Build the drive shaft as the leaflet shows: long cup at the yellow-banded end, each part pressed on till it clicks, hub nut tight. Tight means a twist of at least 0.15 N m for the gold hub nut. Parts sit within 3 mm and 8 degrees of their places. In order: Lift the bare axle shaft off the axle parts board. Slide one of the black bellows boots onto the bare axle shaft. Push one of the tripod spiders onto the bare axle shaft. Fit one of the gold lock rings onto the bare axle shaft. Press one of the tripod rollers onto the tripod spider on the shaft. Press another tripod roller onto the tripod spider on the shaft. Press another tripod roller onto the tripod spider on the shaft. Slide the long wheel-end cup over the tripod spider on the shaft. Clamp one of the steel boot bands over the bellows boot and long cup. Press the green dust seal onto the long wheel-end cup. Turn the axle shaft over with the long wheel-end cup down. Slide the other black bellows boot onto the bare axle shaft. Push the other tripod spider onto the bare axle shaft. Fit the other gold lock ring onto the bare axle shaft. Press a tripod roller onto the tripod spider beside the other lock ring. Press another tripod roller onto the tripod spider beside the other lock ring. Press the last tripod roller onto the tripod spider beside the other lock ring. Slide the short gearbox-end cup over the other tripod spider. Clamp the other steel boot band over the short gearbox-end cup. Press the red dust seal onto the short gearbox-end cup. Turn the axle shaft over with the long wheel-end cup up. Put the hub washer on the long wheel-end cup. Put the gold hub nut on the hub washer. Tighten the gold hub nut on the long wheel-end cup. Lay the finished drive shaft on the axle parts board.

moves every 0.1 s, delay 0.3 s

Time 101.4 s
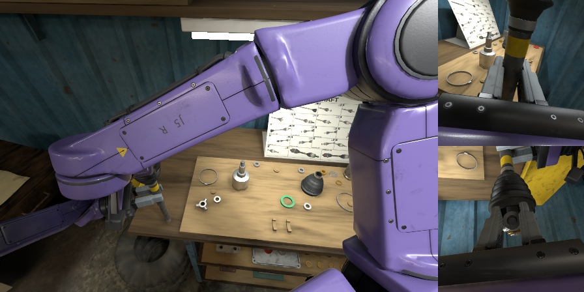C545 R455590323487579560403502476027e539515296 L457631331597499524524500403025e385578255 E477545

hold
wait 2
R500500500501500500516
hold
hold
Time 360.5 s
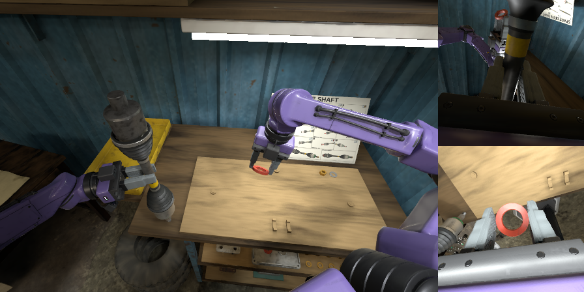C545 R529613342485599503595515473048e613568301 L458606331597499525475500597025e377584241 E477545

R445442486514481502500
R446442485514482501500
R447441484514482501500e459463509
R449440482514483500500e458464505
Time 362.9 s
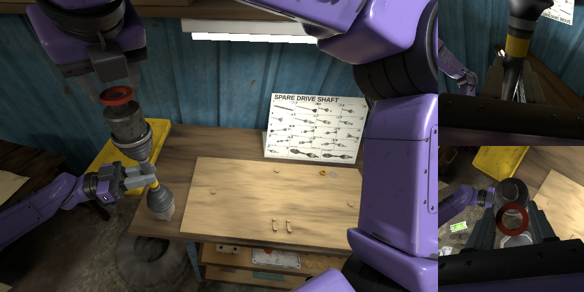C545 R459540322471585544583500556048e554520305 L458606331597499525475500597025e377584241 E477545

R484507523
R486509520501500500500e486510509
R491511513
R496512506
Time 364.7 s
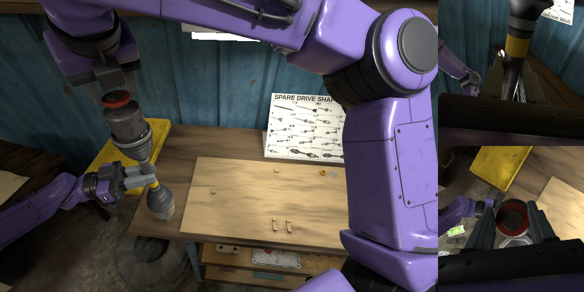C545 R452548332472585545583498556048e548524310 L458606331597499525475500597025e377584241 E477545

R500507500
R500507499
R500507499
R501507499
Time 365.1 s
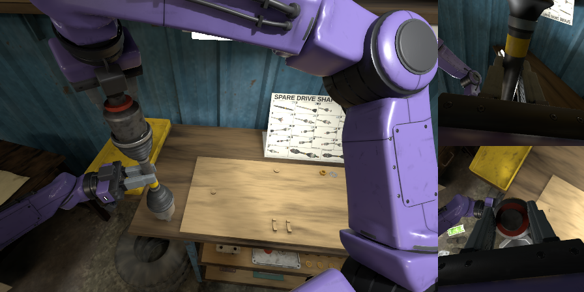C545 R452550332472585545583498556048e549525310 L458606331597499525475500597025e377584241 E477545

R500510500
R500512501
R499514502
R499500502
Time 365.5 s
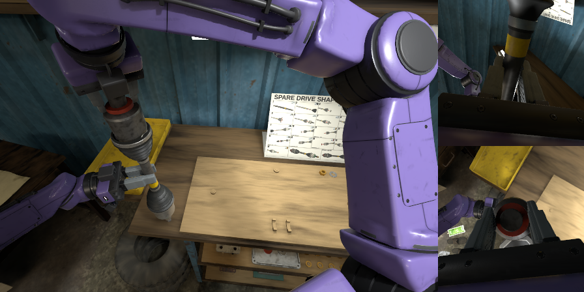C545 R452551332471584545583499556048e549525311 L458606331597499525475499597025e377584242 E477545

hold
R499499502500500499500
hold
R501499498
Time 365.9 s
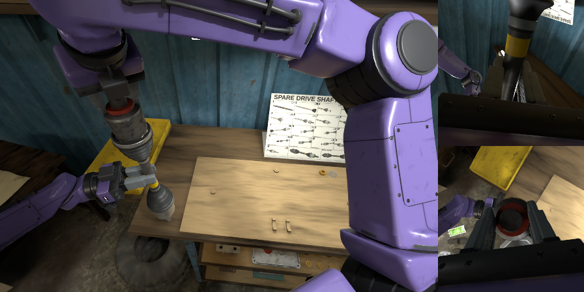C545 R452551332471585545583499556048e549525311 L458606331597499525475499597025e376584242 E477545

hold
R500499500500499499514
R500499500
hold
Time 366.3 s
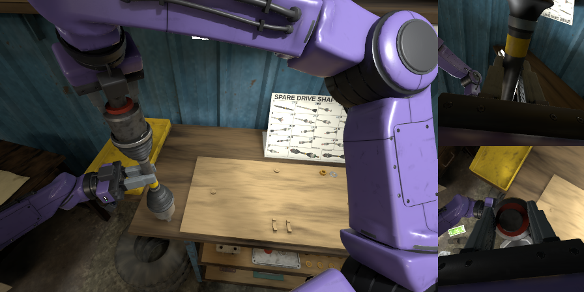C545 R452551332471585545583499556048e549525310 L458606331597499525475499597025e377584241 E477545

hold
R501498498
R502495497
R504486494
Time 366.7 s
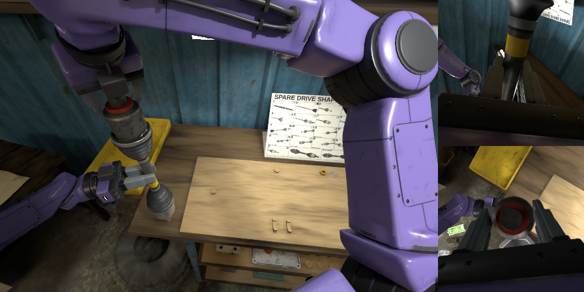C545 R452551332471585544583498556062e549525310 L458606331597499525475500597025e377584241 E477545

R507475489
R511467484500501501500
R514465480499502501500
R519479478494504505532e517493493
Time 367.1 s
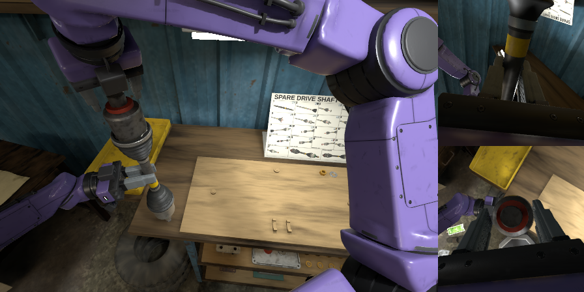C545 R453548330472585544583498556062e549524309 L458606331597499525475500597025e377584241 E477545

R525504477488508509500e532503504
R531530477482512514500
R535549476477515517500
R537559476473517517500
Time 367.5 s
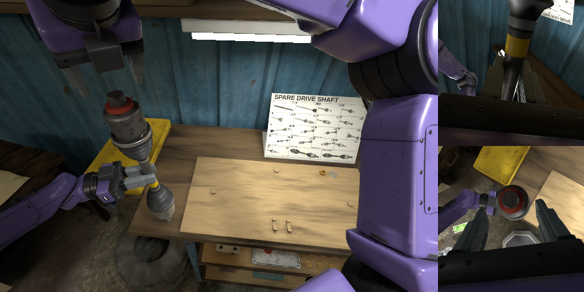C545 R458539324470585542584503554085e552520305 L458606331597498525475499597025e377584242 E477545

R537564476470518516500
R534567478468519514500e556545513
R531569481466519512500
R528570486464519510500
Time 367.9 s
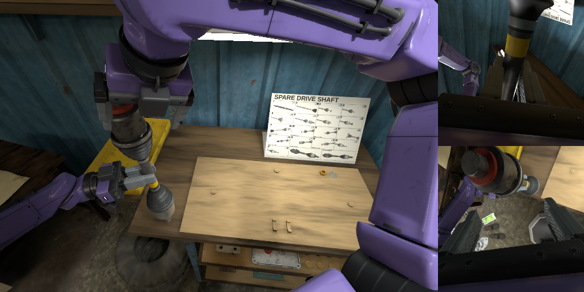C545 R470555315458587525589533533094e571526309 L458606331597499525475500597025e377584241 E477545

R525571491463519509500
R520571496462519507500
R515571501461518505500
R509570508461517504500
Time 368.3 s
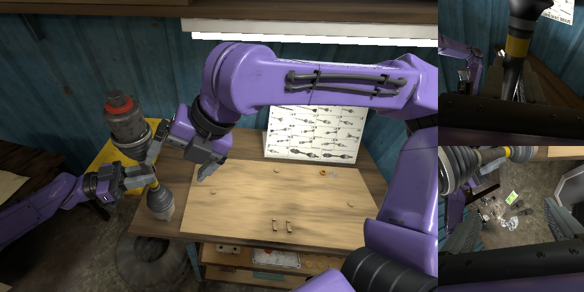C545 R480579310448585501585552495094e590542313 L458606331597498525475500597025e377584241 E477545

R503569515462516504500
R497566523464514503500e499536509
R491563530466513503500e486533516
R485558536468511504500e477534521
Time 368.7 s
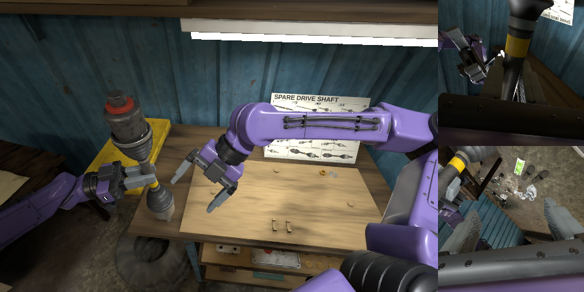C545 R485603311439575474576545453094e601560313 L458606331597499525475500597025e376584241 E477545

R479554540471510504500
R475550543473508505500
R471546545476507506500
R468539537481506506500
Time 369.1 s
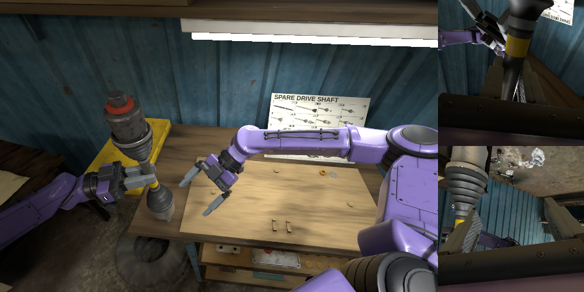C545 R482626322431557456565522428094e597572317 L458606331597499525475500597025e377584241 E477545

R466531523486505505500
R465524505492503503500
R465518490
R466514482499501501500
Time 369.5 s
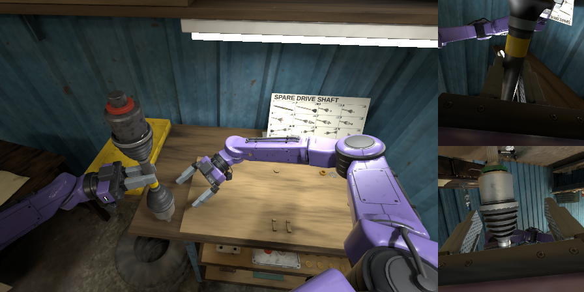C545 R472642336424539448558504419094e582585325 L458606331597499525475500597025e377584241 E477545

R469511481
R474509483
R480507486
R486506490
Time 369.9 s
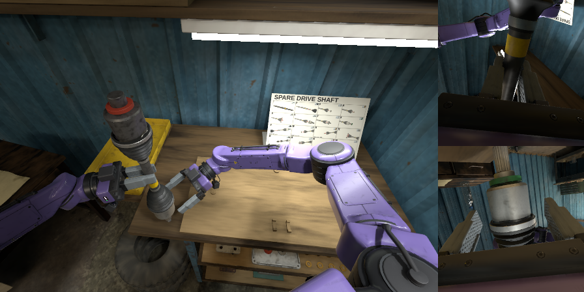C545 R462648335423535447557501418094e571593327 L458607331597499525475500597025e377584241 E477545

R491504493
hold
R498500498
R499500499500500500460
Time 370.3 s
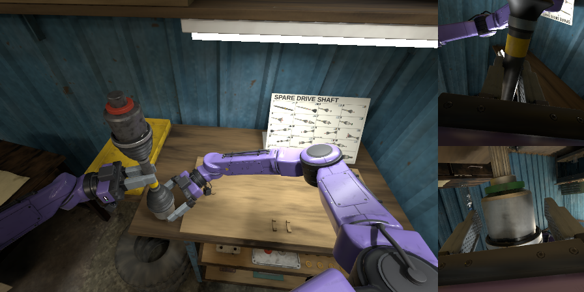C545 R453652329423535447557501418094e565595328 L458606331597499525475500597025e377584241 E477545

R500499500500500500460
R500499500500500500460
R501499498500500500490
R501499498501500500490
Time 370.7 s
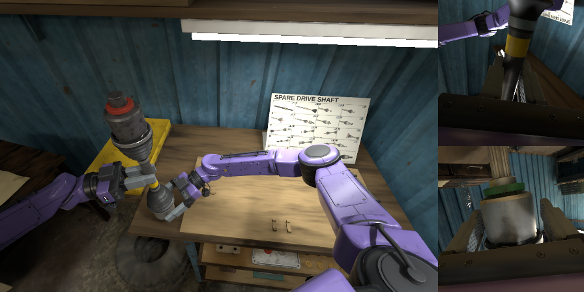C545 R453652329422535447557501418082e564596328 L458606331597499525475500597025e377584241 E477545

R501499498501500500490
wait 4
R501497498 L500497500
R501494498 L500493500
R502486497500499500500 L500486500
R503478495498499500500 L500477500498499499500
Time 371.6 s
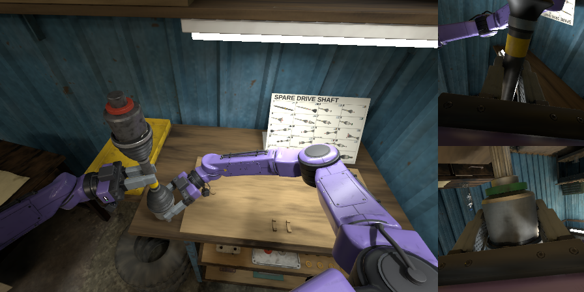C545 R452652329422535448556500417069e564595328 L458606331597499524476500597025e377584241 E477545

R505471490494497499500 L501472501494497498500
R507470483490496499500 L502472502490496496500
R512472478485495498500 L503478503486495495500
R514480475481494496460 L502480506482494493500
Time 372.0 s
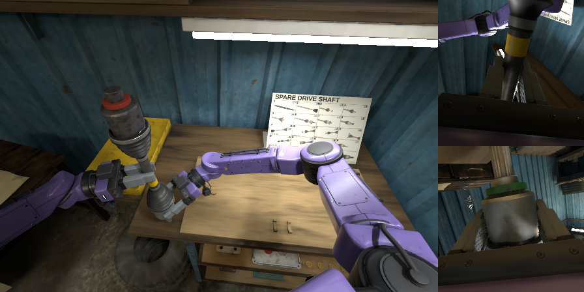C546 R453649327423535446556497417069e566593327 L458604330597499525475503597025e377583239 E477545

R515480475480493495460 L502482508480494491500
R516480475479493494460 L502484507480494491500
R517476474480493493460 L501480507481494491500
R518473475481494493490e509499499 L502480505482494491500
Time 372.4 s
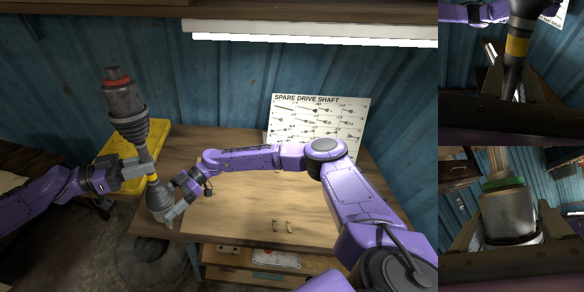C545 R456642322428529437560481422076e567591328 L458599333595500530470519593025e376579240 E477545

R519471476482494493490e510498499 L503480504482494490500
R520470477482494493490 L503481504482494490500
R519468479482495492500 L502481505483494489500
R519467480482495492500 L502481505483494489500
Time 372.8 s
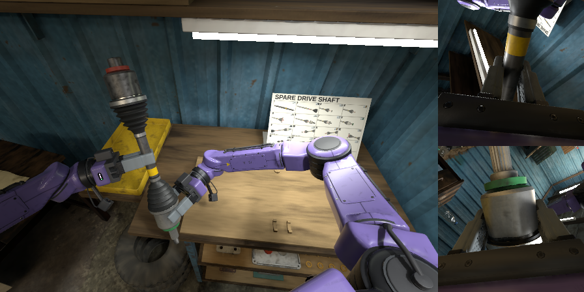C545 R462633313436514424562452438069e569589328 L458595337592500538467550580025e376575239 E477545

R518465481482495492500 L501481504483494489500
R518462482482496492500 L502480503483495489500
R518460483482496491500 L502480503484495488500
R517459484482497491500 L502480502484496488500
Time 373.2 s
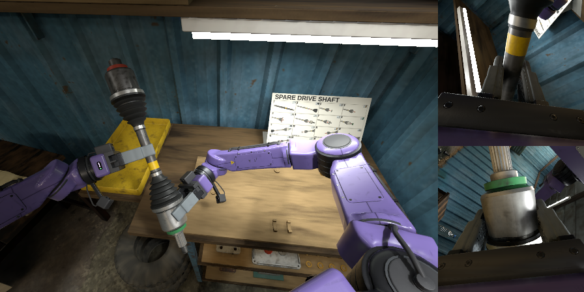C545 R468622308442501418559431458069e573587327 L458592339589500545469573561025e376572239 E477545

R515458486482497491500 L502482502483496488500
R514458487483497491500 L501482502483496488500
R512460488482497490500 L501486501483497488500
R510463489483498490500 L501489500484497488500
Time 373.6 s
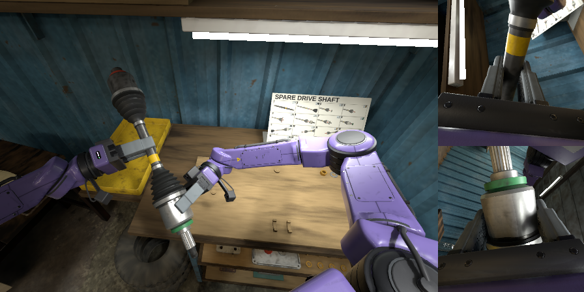C545 R473610304445489417551417477069e578584326 L459589341587500549476588542025e376569239 E477545

R508466490483499490500 L501493499484498488500
R507467491482499490500 L501496499484498488500
R505470492482500490500 L501499498483498488500
R503473494482500490500 L501503497483499488500
